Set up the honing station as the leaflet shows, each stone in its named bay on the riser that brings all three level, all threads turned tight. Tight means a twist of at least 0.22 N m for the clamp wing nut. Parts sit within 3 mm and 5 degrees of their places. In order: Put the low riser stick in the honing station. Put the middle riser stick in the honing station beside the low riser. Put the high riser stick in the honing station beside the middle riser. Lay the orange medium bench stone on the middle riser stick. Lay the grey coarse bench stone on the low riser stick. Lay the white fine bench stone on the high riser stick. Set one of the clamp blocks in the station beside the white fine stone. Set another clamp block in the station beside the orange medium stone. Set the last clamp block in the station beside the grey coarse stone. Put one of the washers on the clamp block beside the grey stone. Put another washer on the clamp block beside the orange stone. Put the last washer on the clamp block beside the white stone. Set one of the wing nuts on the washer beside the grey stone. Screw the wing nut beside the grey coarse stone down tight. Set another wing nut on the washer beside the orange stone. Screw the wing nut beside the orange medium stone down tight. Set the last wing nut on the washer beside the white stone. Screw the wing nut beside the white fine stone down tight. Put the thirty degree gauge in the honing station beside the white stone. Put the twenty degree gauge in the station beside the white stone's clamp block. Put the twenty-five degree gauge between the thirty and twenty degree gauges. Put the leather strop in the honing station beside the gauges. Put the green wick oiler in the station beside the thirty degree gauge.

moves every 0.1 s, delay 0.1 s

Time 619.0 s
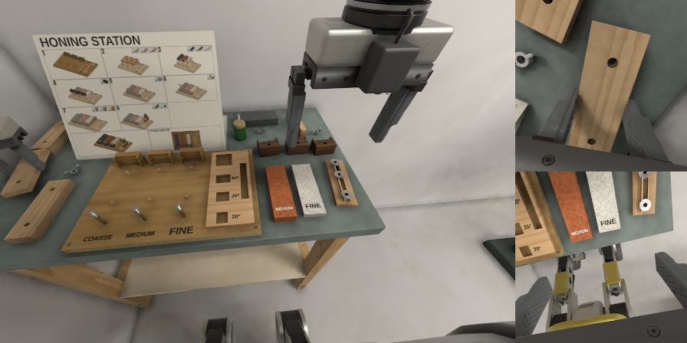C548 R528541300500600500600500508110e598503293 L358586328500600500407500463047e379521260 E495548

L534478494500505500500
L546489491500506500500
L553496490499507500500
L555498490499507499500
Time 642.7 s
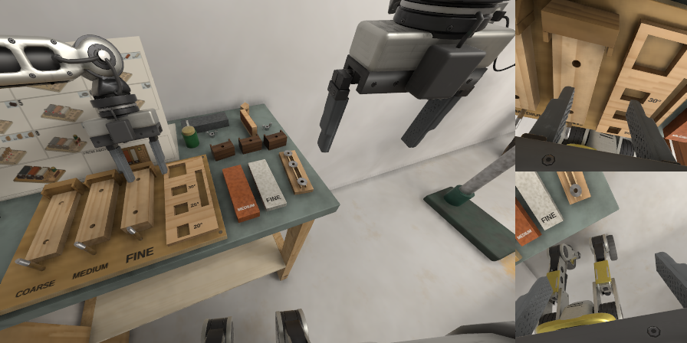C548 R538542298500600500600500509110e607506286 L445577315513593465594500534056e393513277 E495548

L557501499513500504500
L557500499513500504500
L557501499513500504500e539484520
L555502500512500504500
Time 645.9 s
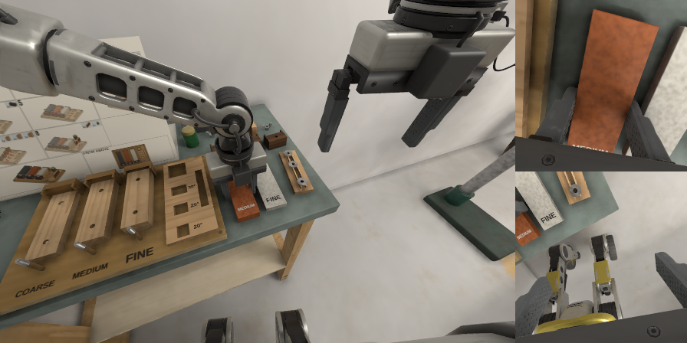C548 R538541298500600500600500509110e607506286 L491594314500600500594500534050e428508296 E495548

L499472500
L497461499
R500500500 L491458498
L475467495
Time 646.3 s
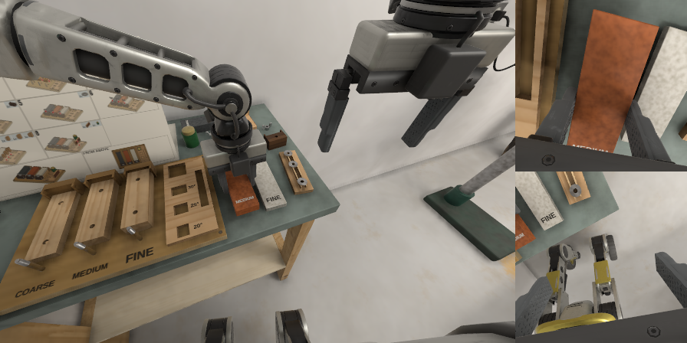C548 R538541298500600500600500509110e607506286 L490584314500600500594500534050e425504294 E495548

L457480491e460489478
L446491489e453495473
L443497488e451501469
L442499487e453506465
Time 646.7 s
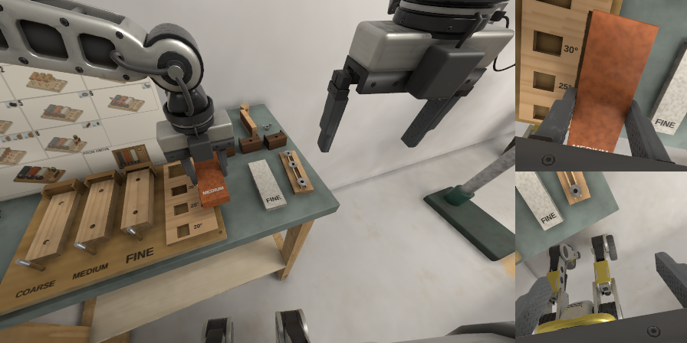C548 R538542298500600500600500509110e607506286 L474574311501600500594499534050e409499284 E495548

L442499488e454509460
L442500488e458513457
L442500488e462517455
L443500488e466520453
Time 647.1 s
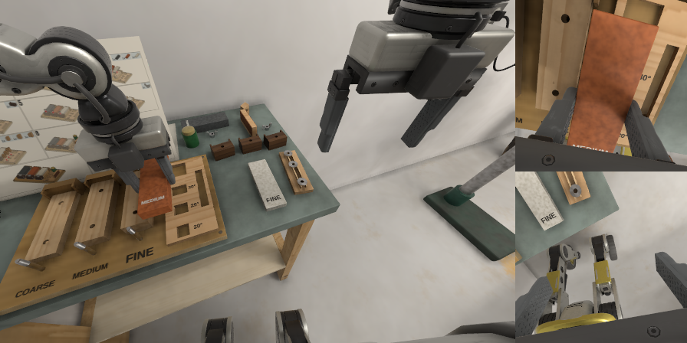C548 R538541298500600500600500508110e607506286 L448574305501600500594499534050e388503267 E495548

L445501488e472522454
L452505490e479522460
L462509492e486522470
L476511496e492518483
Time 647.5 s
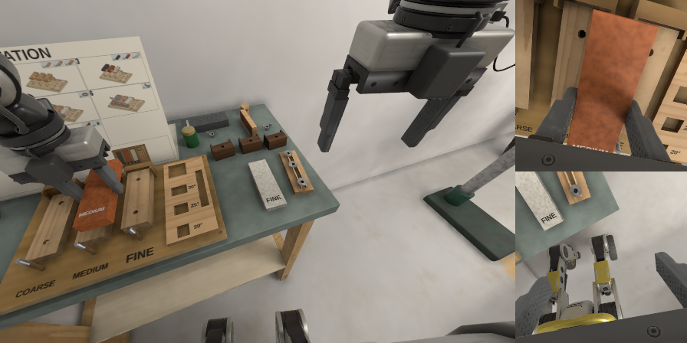C548 R538542298500600500600500509110e607506286 L425575300501600500594499534050e376513247 E495548

L488511498
L496506500
L499501500
L500499500
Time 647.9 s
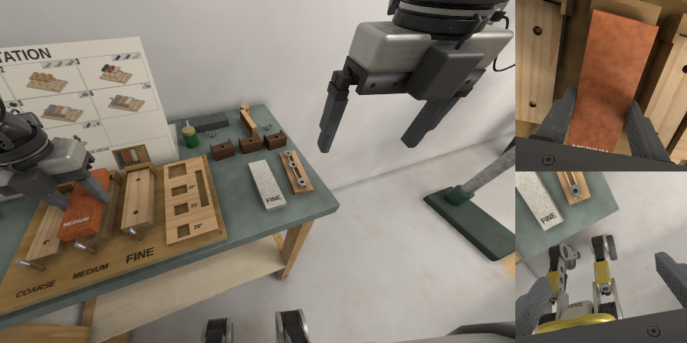C548 R538542298500600500600500508110e607507286 L418580299500600500594500534050e373518242 E495548

L500499500500501500500
hold
hold
L501500499
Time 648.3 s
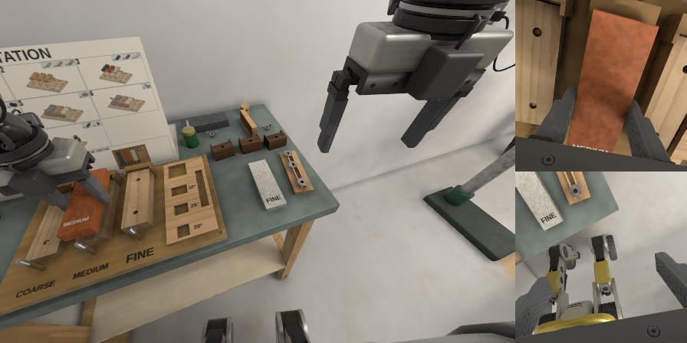C548 R538542298500600500600500508110e607507286 L418580299500600500594500533050e373518242 E495548

L501502498
L501508499
L500512500
L499508502
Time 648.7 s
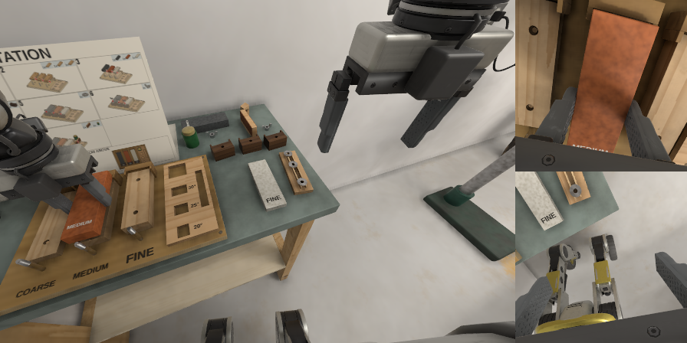C548 R538542298500600500600500508110e607506286 L418583298500600500594500533050e373519242 E495548

L499502504
hold
L499499503
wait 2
L499501503501500500510
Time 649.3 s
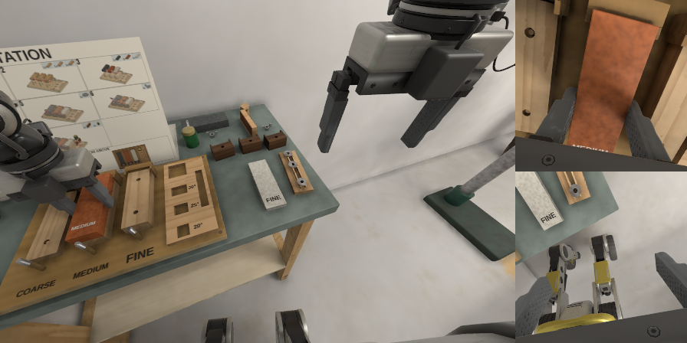C548 R538542298500600500600500509110e607507287 L418584299500600500594500534050e373519243 E495548

L499501503501500500508
hold
hold
L500494499
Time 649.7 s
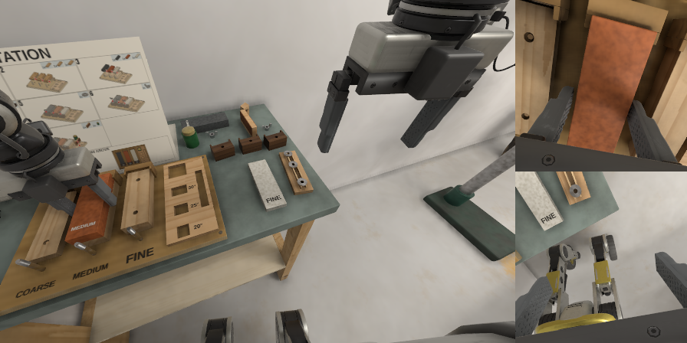C548 R538542298500600500600500508110e607506286 L418584300500600501594500534058e374519243 E495548

L500484500
L500476500
L500473500
L500476500
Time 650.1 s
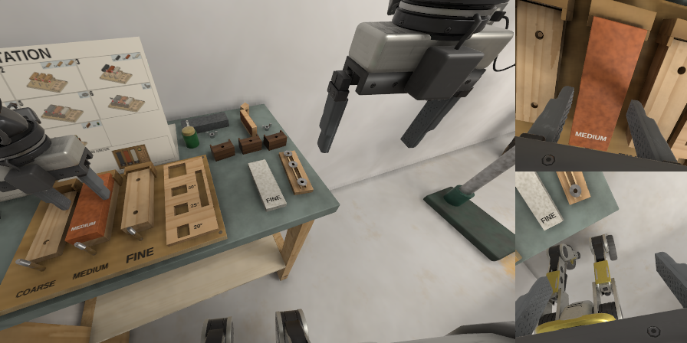C548 R538542298500600500600500508110e607507286 L418577300500600501594500534058e373518242 E495548

L500482500
L500490500
L500496500
hold
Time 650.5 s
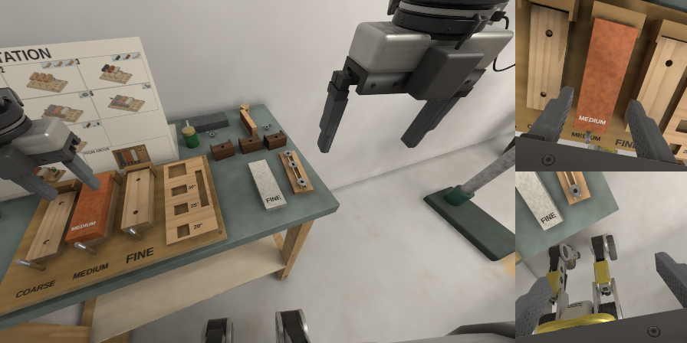C548 R538542298500600500600500508110e607507286 L417570300500600501594500534058e374517242 E495548

hold
B500500501
B500500506
B500500516
B500500528
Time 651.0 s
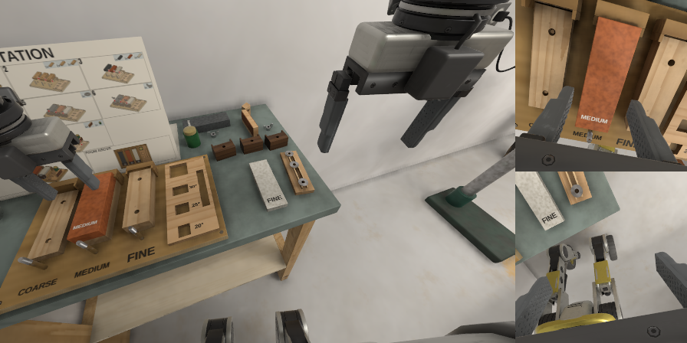C548 R538542298500600500600500509110e607506286 L418570300500600501594500534058e374517243 E495548

B500500539
R499500500 L499500499 B500500549
B500500557
B500500564
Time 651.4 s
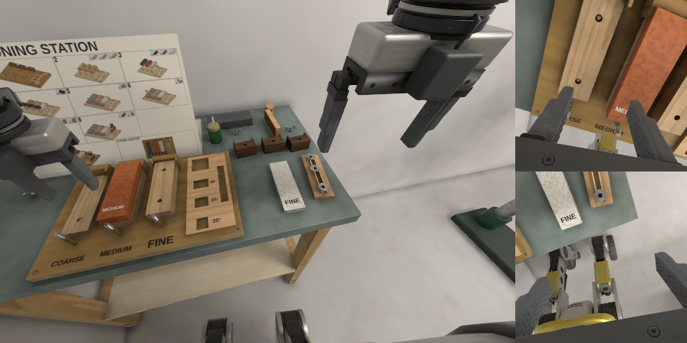C548 R538542298500600500600500509110e608506284 L417570299500600500594500534058e374517245 E495548

B500500570
B500500574
B500500576
B500500576
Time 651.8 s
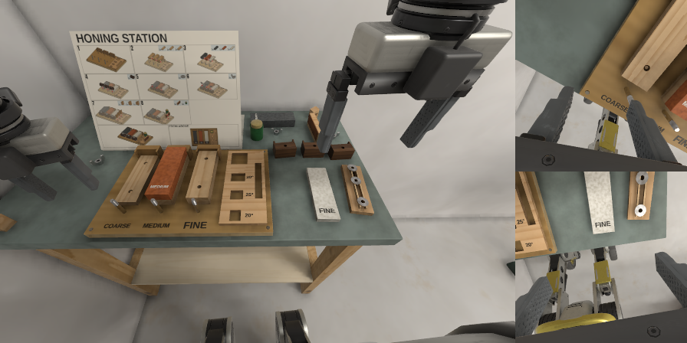C548 R538542298500600500600500508110e608506283 L417570299500600501594500534058e374517245 E495548

B500500575
B500500572
B500500567
B500500560
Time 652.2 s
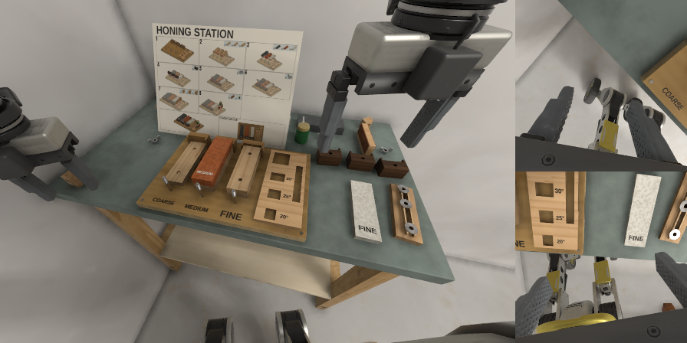C548 R538542298500600500600500508110e608506284 L417570299500600501594500534058e374517245 E495548

B500500552
B500500543
B500500533
B500500522
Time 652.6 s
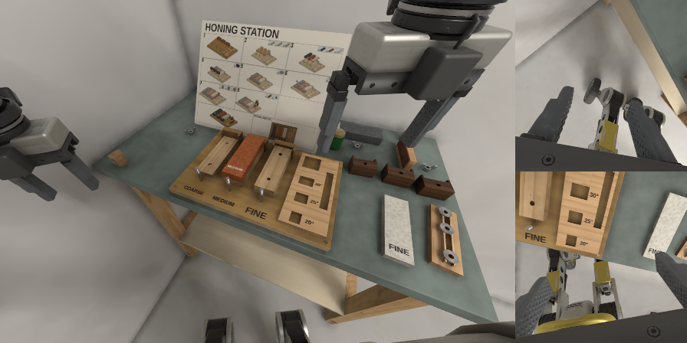C548 R538542298500600500600500508110e607506285 L417570299500600501594500534058e374517243 E495548

B500500510
R501500500 L501500501
hold
hold
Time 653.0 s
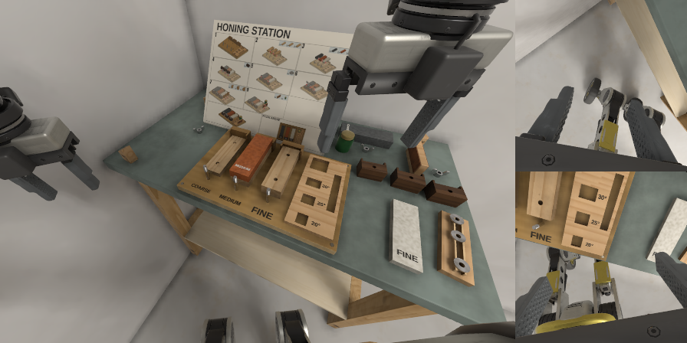C548 R538542298500600500600500508110e607506287 L418570300500600501594500534058e374517242 E495548

hold
R504502504500507500500
R509504510500515500495
R514507515500523500500
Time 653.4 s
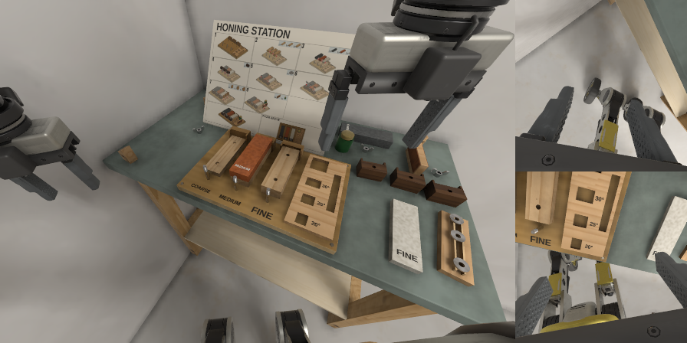C548 R539542299500600500600500501107e607507286 L418570300500600501594500534058e374517242 E495548

R517509519500529500496
R519510521500532500500
R520510521500532500496
R519509520500532500500e508505492
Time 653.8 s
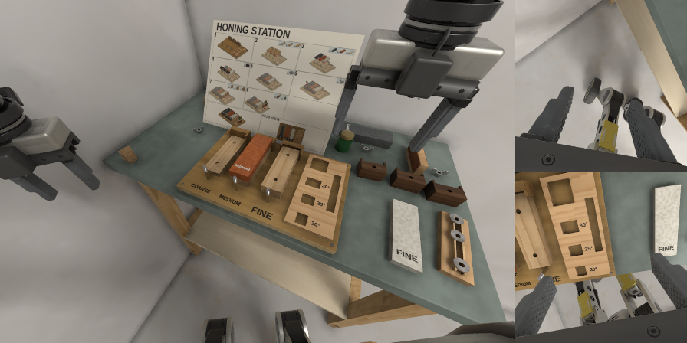C548 R547546308500600500591500458097e611510283 L418570300500600501594500534058e374517242 E495548

R519509520500532500497e507502492
R519509521501532499500
R519510521501532499496
R519510521500532500500
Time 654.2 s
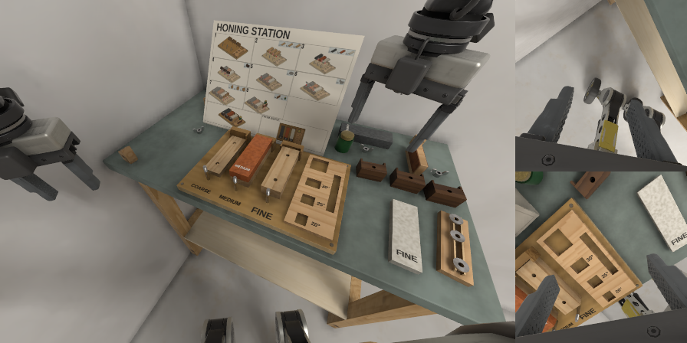C548 R556551317500600500560500420090e615512280 L418570300500600501594500534058e374517242 E495548

R519509521500533500497
R519510520500532500500
R519510520500532500495
R520510522501533500500
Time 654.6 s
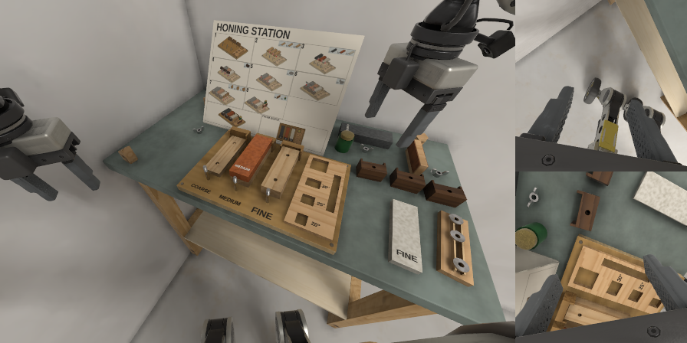C548 R564555326500600499514499401082e616515279 L418570300500600501594500534058e374517242 E495548

R521511524501532500494e500500500
R523515530500528500500
R525519538500522500494
R526524542500513499500
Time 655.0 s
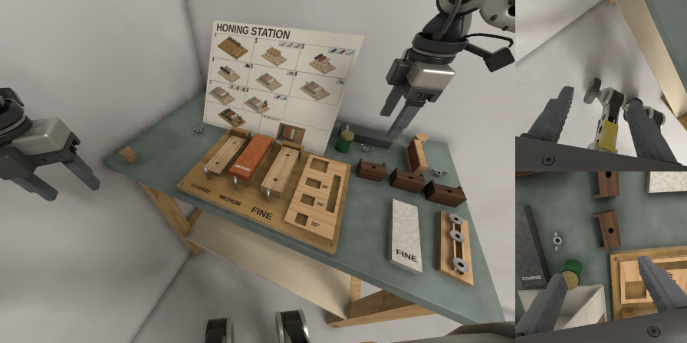C548 R574561339499600499468499405070e616516280 L418570300500600501594500534058e374517242 E495548

R525526545501505499493
R523527545
R522528542501499500497
R517529534
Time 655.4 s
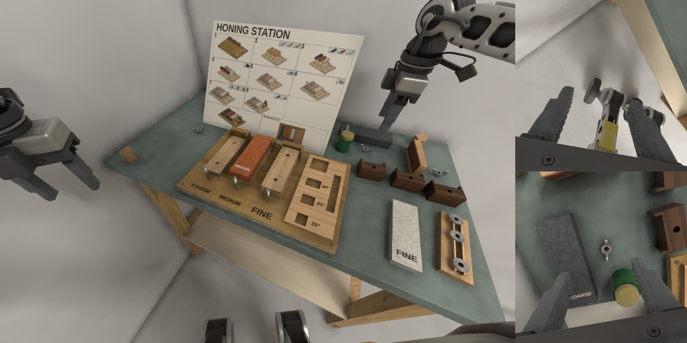C548 R585573358500600499460499408060e609520288 L418570300500600501594500534058e374517242 E495548

R512529525
R506523514
R502516506
R500508501
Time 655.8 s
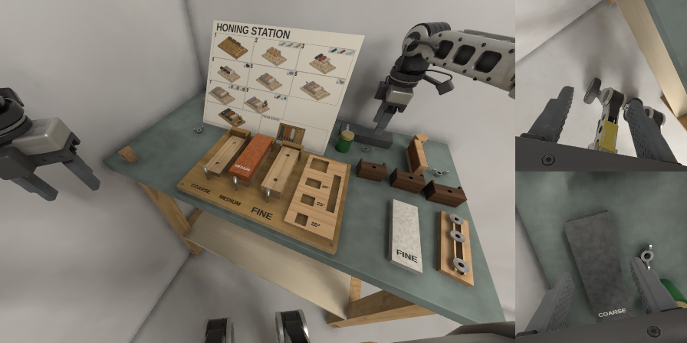C548 R590584367500600500460500408060e601525295 L418570300500600501594500534058e374517242 E495548

hold
hold
R500500500
R500501500
R500504501499499500500
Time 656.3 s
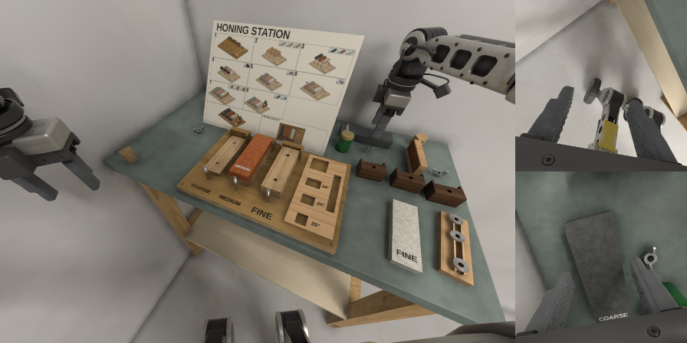C548 R590585367500600500461500408060e601526296 L418570300500600500594500534058e374517242 E495548

R500509501499498500500
R500515501
R500518501
R500515500
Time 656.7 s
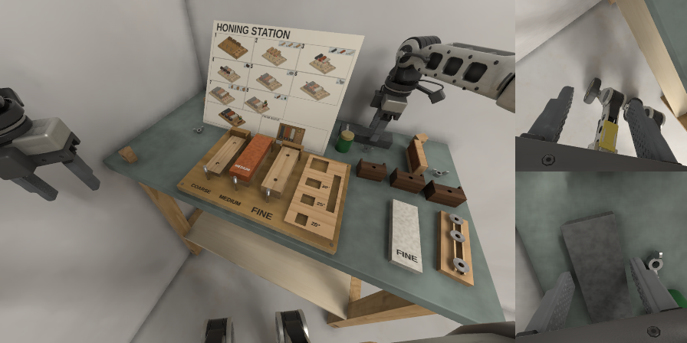C548 R590590367500600499462499407060e600528296 L418570300500600500594500534058e374517242 E495548

R500510500
R500505500
R500502500
hold
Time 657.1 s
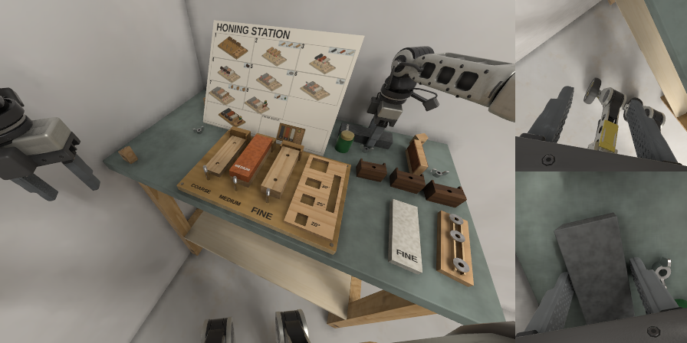C548 R590594367500600500462500407060e600530297 L418570300500600501594500534058e374517242 E495548

R500500500500500500460
R500500500500500500460
R500500500500500500460
R500500500500500500490
R500500500500500500490
R500500500500500500490
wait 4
R500492500
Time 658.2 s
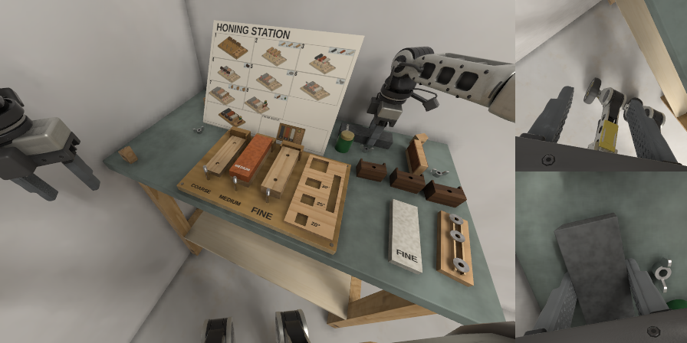C548 R590594367500600500462500407050e600530297 L418570300500600500594500534058e374517242 E495548

R500482500
R499467501
R498457498
R493461486
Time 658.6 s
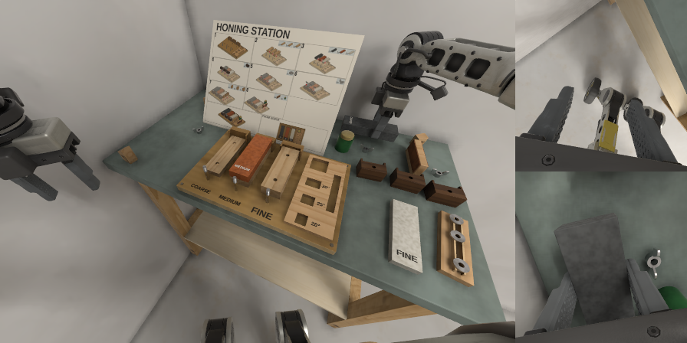C548 R590584367500600499462500407050e600527296 L418570300500600500594500534058e374517242 E495548

R486471474e521485481
R482483465e524489477
R480492460e524494475
R479497458
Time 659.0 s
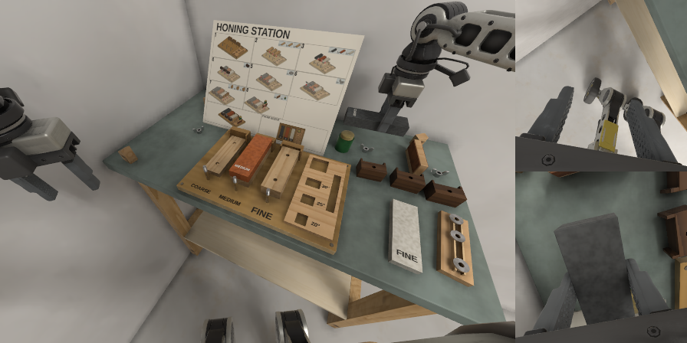C548 R584574355501600500462500407050e608520289 L418570300500600500594500534058e374517242 E495548

R478498458
R478499458
R478499459
R475498460500498501500
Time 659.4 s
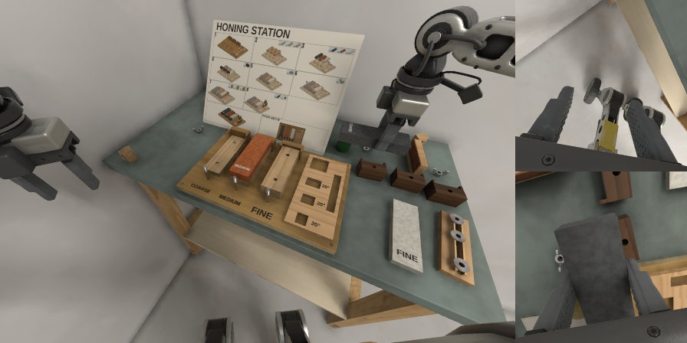C548 R574574337501600500462500407050e616520280 L418570300500600500594500534058e374517242 E495548

R469498464500494501500
R458499478500487501500
R448500494499479500500e478492529
R443499507499474500500e466491539
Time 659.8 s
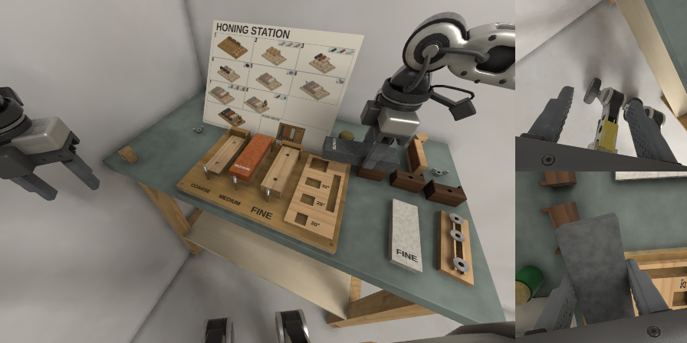C548 R559574325500600500476500403050e617520279 L417570300500600501594500534058e373517242 E495548

R442498516500471501500e459493540
R443499518500470501500e455494537
R443498519501471501500
R442498519501471501500
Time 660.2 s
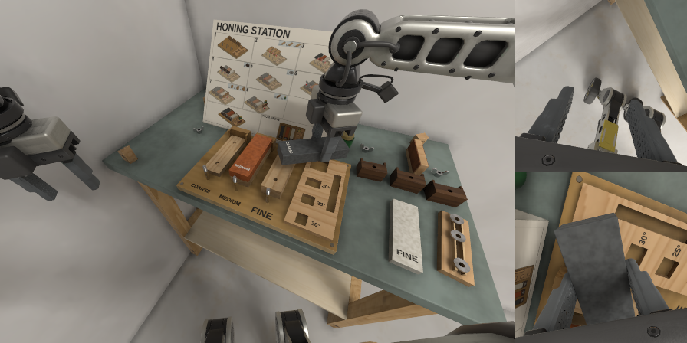C548 R534574331501600499520499402050e599517296 L418570300500600500594500534058e374517242 E495548

R442498519500470501500
R443499519500470501500
R443499519500471501500
R444499519500471501500
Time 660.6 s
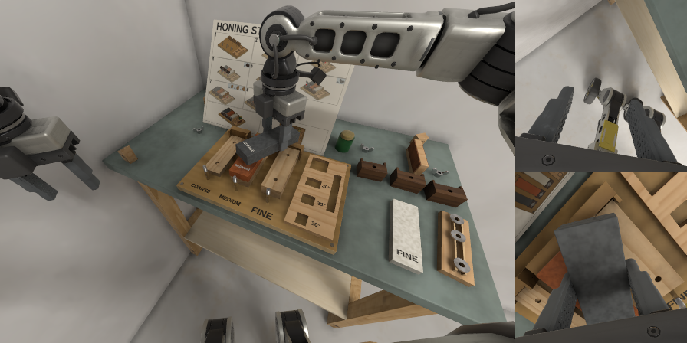C548 R508574339501600500561499421050e576518307 L418570300500600500594500534058e374517242 E495548

R446500518500472501500
R453503516501475501500
R463507512501480501500
R477510508500488501500
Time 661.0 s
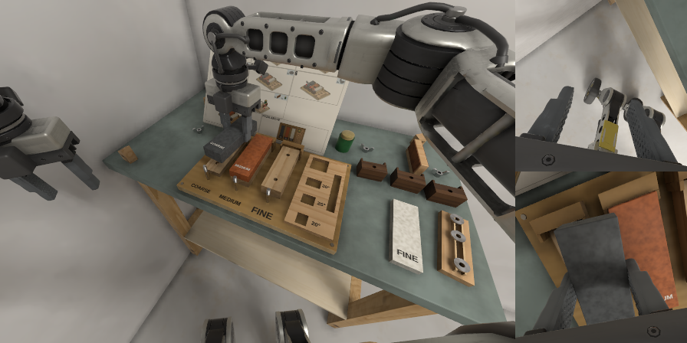C548 R486575347500600500587500451050e551520310 L418570300500600500594500534058e374517242 E495548

R490510505500495500500
R498506503500498500500
R500501501
hold
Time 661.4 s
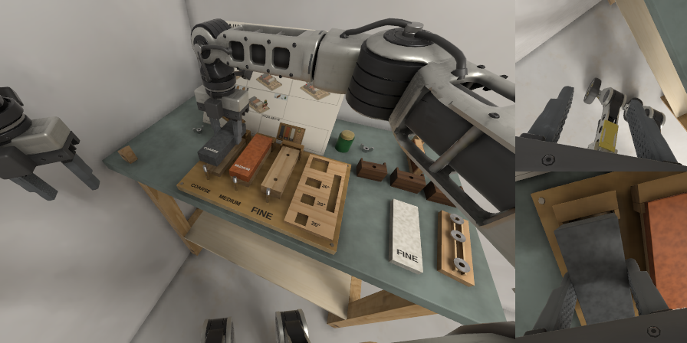C548 R482579348500600500591500459050e542523309 L418570300500600500594500534058e374517242 E495548

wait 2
R500500499
R500502499
R500504499
R500506499
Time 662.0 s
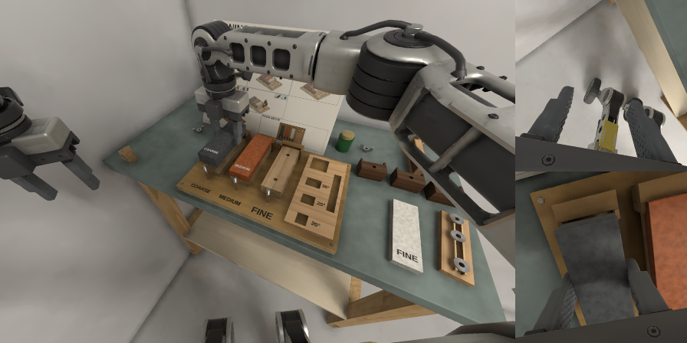C548 R482580348500600500591500459050e542524309 L418570300500600500594500534058e374517242 E495548

R500510500
R500512501
R501507502500500501500
R502501503
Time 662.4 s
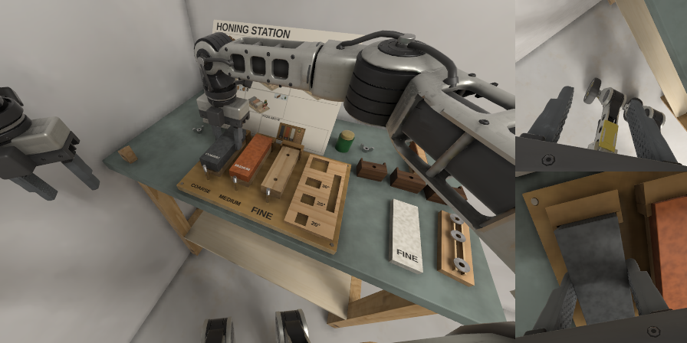C548 R482585348500600500591500459050e542526309 L418570300500600500594500534058e374517242 E495548

R502499503
hold
hold
R502500503500501499510
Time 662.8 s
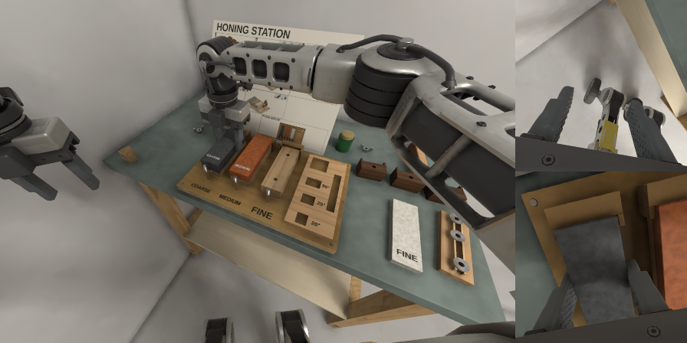C548 R482585349499600500591501459050e542527310 L418570300500600501594500534058e374517242 E495548

R502500503500501500508
hold
R500501499
R500499499
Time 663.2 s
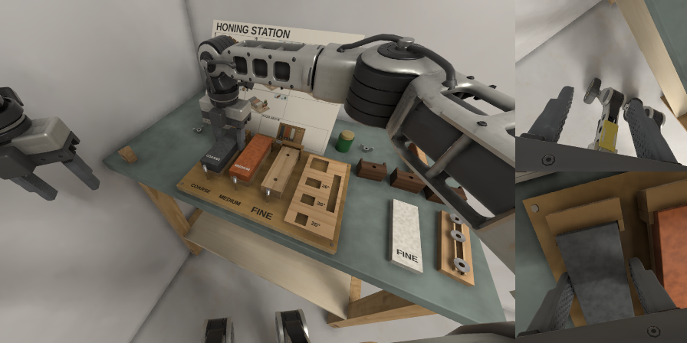C548 R482585350499600500591501458058e542526309 L418570300500600500594500534058e374517242 E495548

R500488499
R503477498
R518478490499500500500
R536484480497500501500
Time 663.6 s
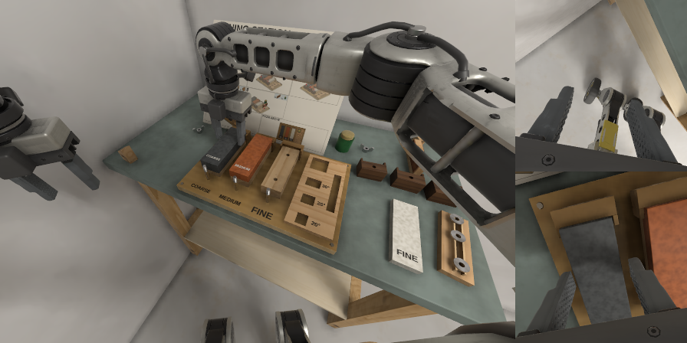C548 R484579348499600500591501458058e543524309 L418570300500600500594500534058e374517242 E495548

R549491475496500502500
R554497471496501501500e564495495
R554500470496501501500e563498489
R554500469496500502500e562500483
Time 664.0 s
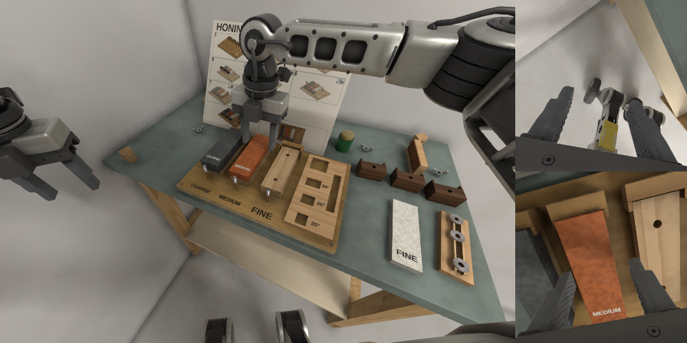C548 R505576337497600495591501458058e568521309 L418570300500600501594500534058e374517242 E495548

R555501469495500502500
R556500470495501501500
R555500470495501501500
R555501469495500501500
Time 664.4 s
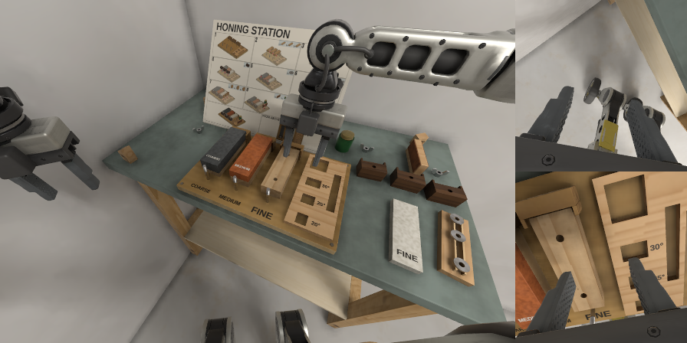C548 R529575324494599490590501457058e594521300 L418570300500600500594500534058e374517242 E495548

R555501469495500501500
R555500469496501501500
R556500469496501502500
R555501470495500502503
